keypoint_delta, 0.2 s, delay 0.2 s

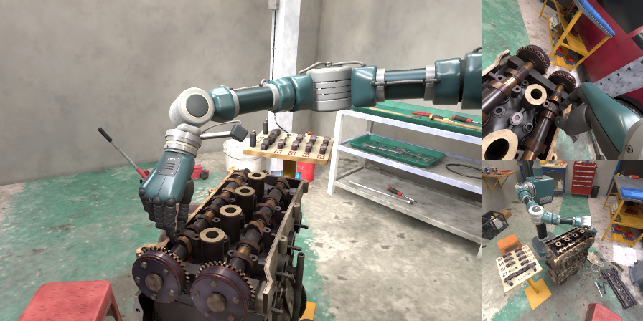R -112 342 510, -1 100 0, -33 0 -94, 3, tips 15 33 124, 16 59 125, 6 44 66, -10 40 59, -21 40 53. Base. Camera 1102, 0 37 93, 100 -1 0

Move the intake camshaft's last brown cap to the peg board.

R502464506500501497502501505t502523491i505475489m500501496r499502498l500501498 B500500500
